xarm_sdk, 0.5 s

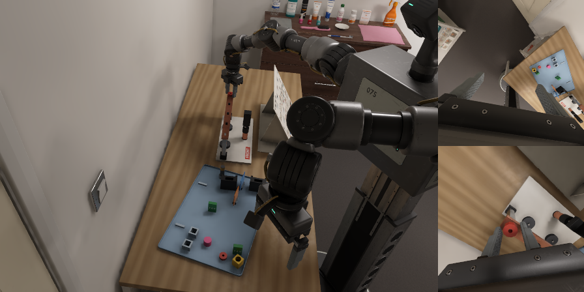R 116 -853 955, 0 0 -100, -28 96 0, 39. L 608 177 1339, 0 0 -100, 0 -100 0, 110. Base. Camera 929 482 1952, -37 -65 -66, -89 46 5
right.set_servo_cartesian([116.3, -853.3, 955.2, -180.0, -0.2, -163.8])
right.set_gripper_position(301)
left.set_servo_cartesian([608.2, 176.6, 1338.5, -180.0, 0.0, 0.0])
left.set_gripper_position(850)
base.move(0.0, 0.0, 0.0)

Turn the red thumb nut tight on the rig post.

right.set_servo_cartesian([116.2, -853.0, 955.3, -180.2, -0.2, -97.2])
left.set_servo_cartesian([608.2, 176.7, 1338.6, -180.0, 0.0, -0.1])
base.move(0.0, -0.1, 0.0)
